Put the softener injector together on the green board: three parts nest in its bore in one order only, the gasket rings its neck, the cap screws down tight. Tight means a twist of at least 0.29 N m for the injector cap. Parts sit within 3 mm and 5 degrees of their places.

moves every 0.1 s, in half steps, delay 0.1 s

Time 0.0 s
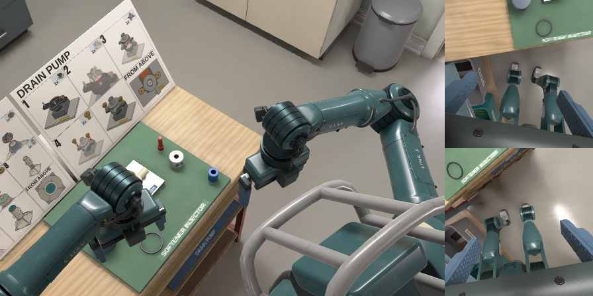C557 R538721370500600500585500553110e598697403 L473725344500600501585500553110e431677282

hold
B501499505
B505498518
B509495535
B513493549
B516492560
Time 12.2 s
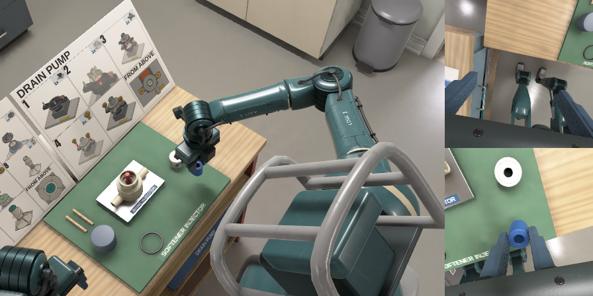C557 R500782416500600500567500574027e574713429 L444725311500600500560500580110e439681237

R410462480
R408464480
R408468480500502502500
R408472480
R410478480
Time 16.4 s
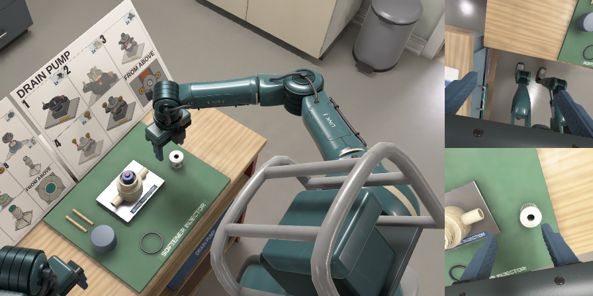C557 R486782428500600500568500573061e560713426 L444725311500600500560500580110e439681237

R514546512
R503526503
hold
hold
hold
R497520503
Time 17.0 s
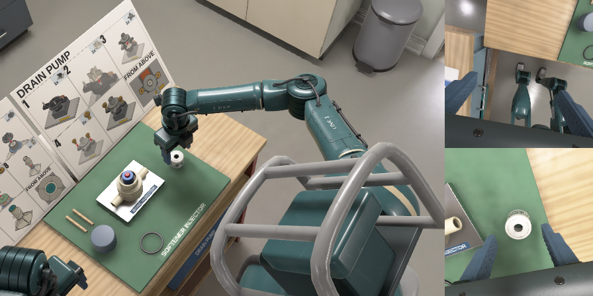C557 R489790430500600500568500573061e562717426 L444725311500600500560500580110e439681237

R495538505
R497540503
R498528501502500500473
R500516500502496500500
R500506498500494500500
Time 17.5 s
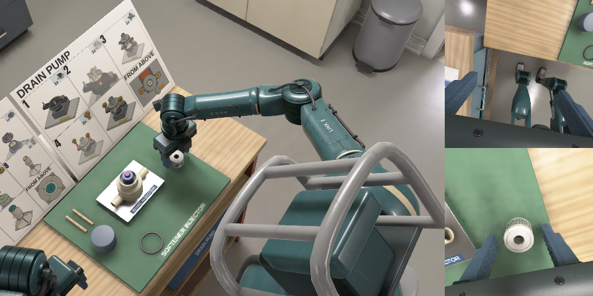C557 R488797431500600500568500573061e560720425 L444725311500600500560500580110e439681237

R500500500
hold
hold
hold
hold
R495480495
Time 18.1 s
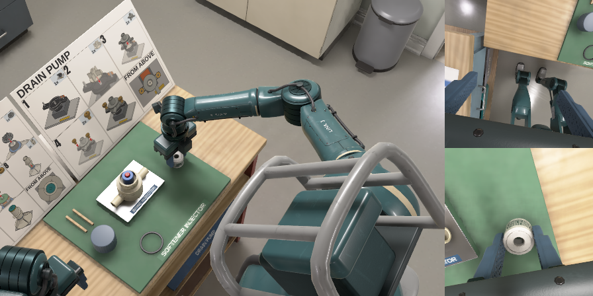C557 R488798431500600500566500575038e560720425 L444725311500600500560500580110e439681237

R486458488
R471440477
R457436465500502500500
R447434456
R443438453
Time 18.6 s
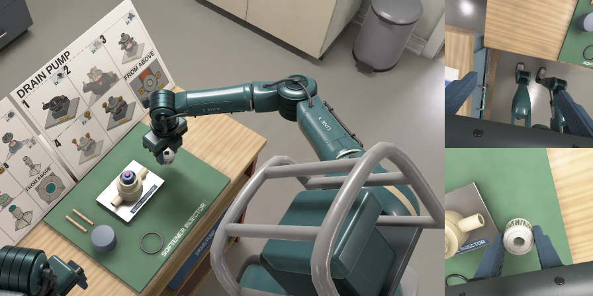C557 R481785425500600500567500574038e557716425 L444725311500600500560500580110e439681237

R442440451
R440446449
R438454450500502500500
R438464450
R452488462
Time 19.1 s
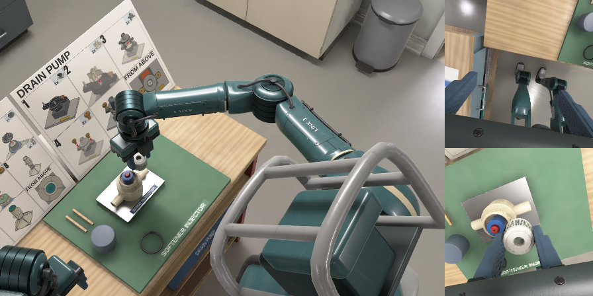C557 R465771412500600501568499574038e542711420 L444725311500600500560500580110e439681237

R469510474
R486514488
hold
hold
R501514502
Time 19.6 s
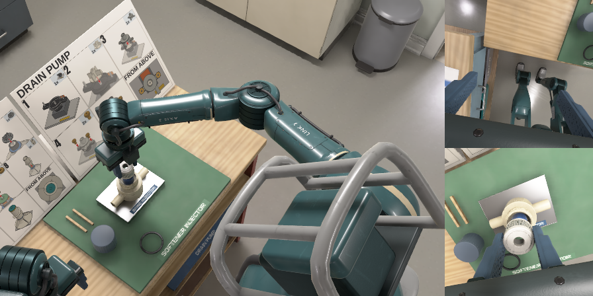C557 R459771407500600501568499573038e534711415 L444725311500600500560500580110e439681237

R501526502
R500530500500502500500
R500526500
R500524500
R500522500
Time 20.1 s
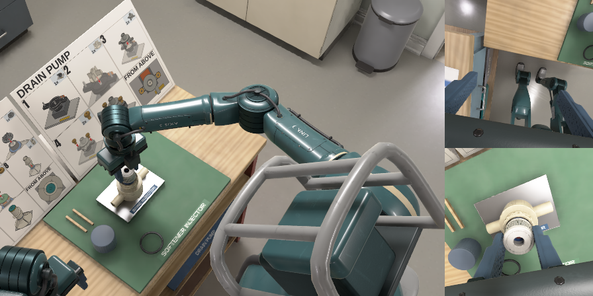C557 R459777407500600501568499573038e534713414 L444725311500600500560500580110e439681237

R500516500
R500514502
hold
hold
hold
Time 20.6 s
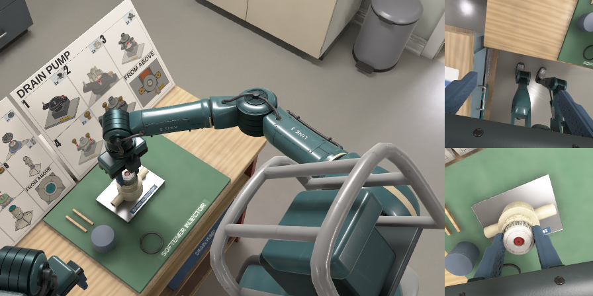C557 R459781407500600500568500573038e534715414 L444725311500600500560500580110e439681237

R500502500500500500514
R500502500500500500508
R500500500
hold
R500484500500500500535
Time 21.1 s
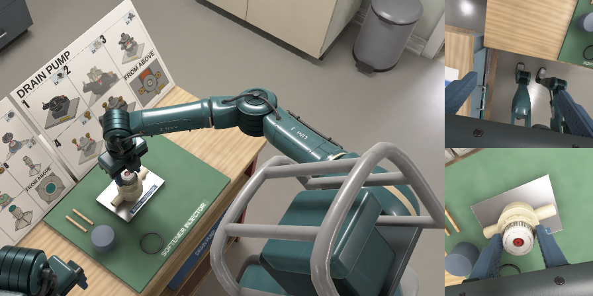C557 R459781407500600500568500573046e534715414 L444725311500600500560500580110e439681237

R500460500
R508456485
R520478458
R530508435
R537532423
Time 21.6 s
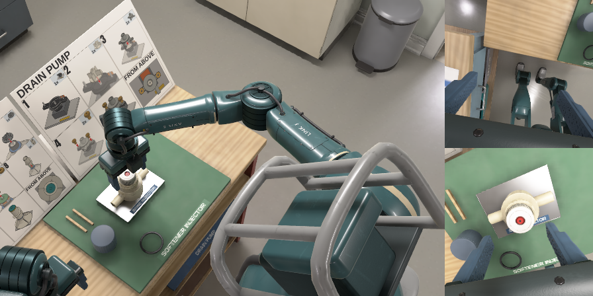C557 R462774402500600501568500573077e536713416 L444725311500600500560500580110e439681237

R538544421
R538548421
R538552421
R534554426
R528552437
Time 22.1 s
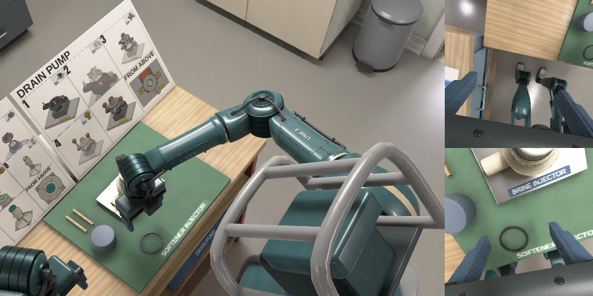C557 R472786381500600500568500573081e539719416 L444725311500600500560500580110e439681237

R521544456
R512530474
R505514489
hold
hold
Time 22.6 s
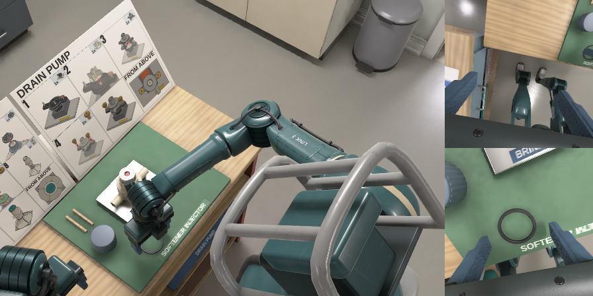C557 R476795372500600500568500573081e539725413 L444725311500600500560500580110e439681237

hold
R498516500
R494532499
R497534497
R498524500500500500474
R500514500500498500500
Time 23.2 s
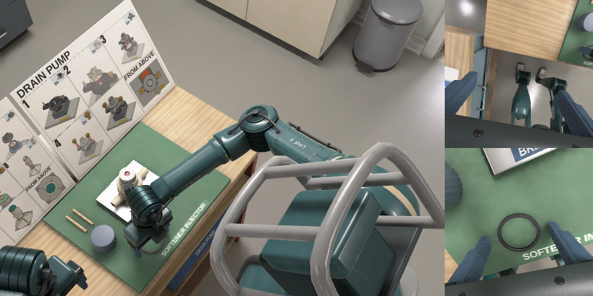C557 R475800371500600500568500573081e538727412 L444725311500600500560500580110e439681237

R500504500500494500500
R500500500
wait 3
R500500500500500500496
hold
hold
R497476503
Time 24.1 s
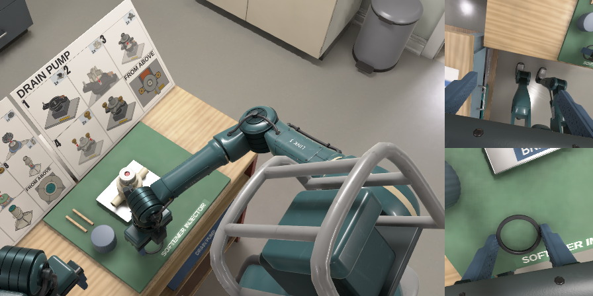C557 R475801372500600500566500575058e538728411 L444725311500600500560500580110e439681237

R496450509
R488428526500502500500
R481422543
R474422557
R469430569
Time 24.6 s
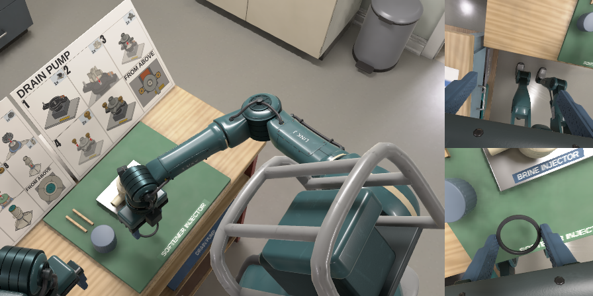C557 R472786378500600500567500574058e538721414 L444725311500600500560500580110e439681237

R467440576500502500500
R464450580
R461462585
R464478582
R472502563
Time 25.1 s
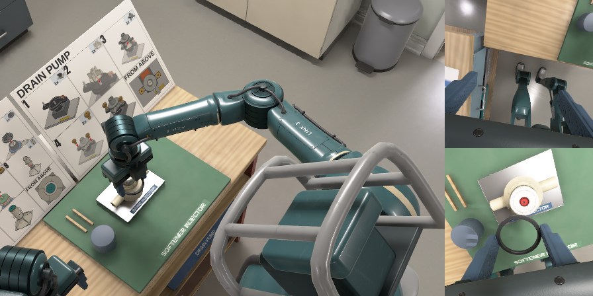C557 R463772400500600500568500574058e537712416 L444725311500600500560500580110e439681237

R482518539500502502500
R491518519
hold
R500502500502500500500
hold
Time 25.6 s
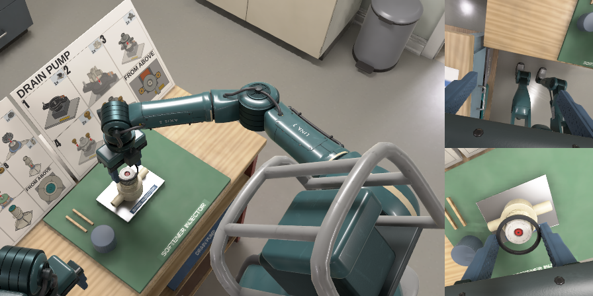C557 R459775407500600500568500573058e535712415 L444725311500600500560500580110e439681237

R500504500
R500516500
R500528500
R500532500
R500530500
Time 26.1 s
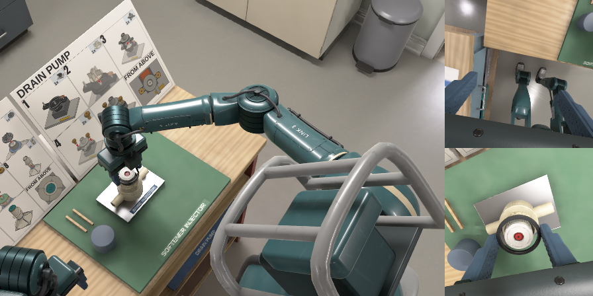C557 R459779407500600500568500573058e534713414 L444725311500600500560500580110e439681237

R500524500
R500520500
R500520498
R500524500
R498518500
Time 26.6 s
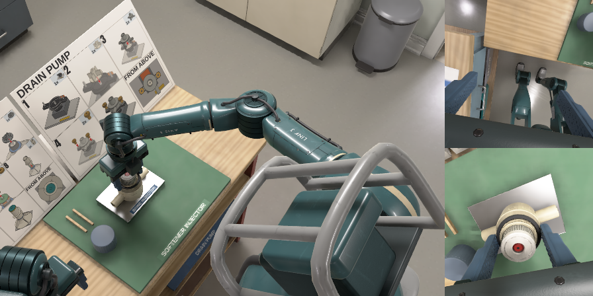C557 R459785407500600500568500573058e534716413 L444725311500600500560500580110e439681237

R500514500
hold
hold
hold
R500502502500500500514
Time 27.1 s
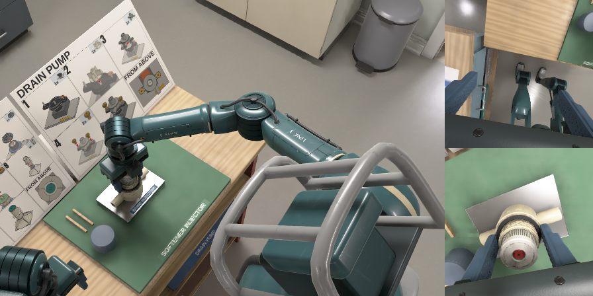C557 R459787407500600500568500573058e534718413 L444725311500600500560500580110e439681237

R500502502500500500508
hold
hold
R500496498500498500515
R500474498500490500500
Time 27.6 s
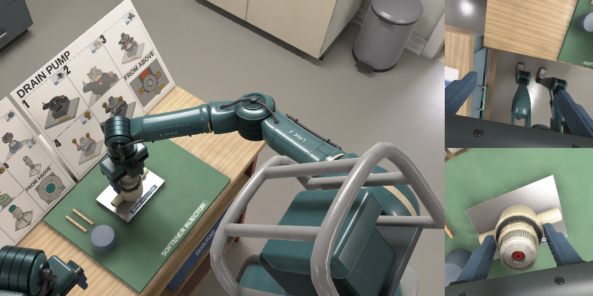C557 R459787407500600500568500573066e534718412 L444725311500600500560500580110e439681237

R499448496500480500500
R493434480500476500500
R484436457500474500500
R473462432500474498500
R467492414500474498500
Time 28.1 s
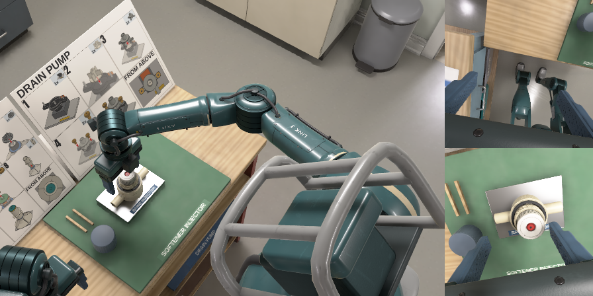C557 R457774401499600501553500585081e533712413 L444725311500600500560500580110e439681237

R464514409500474500500
R465526414500476500500
R468540418500476500500
R473548426500474500500
R481550450500474500500
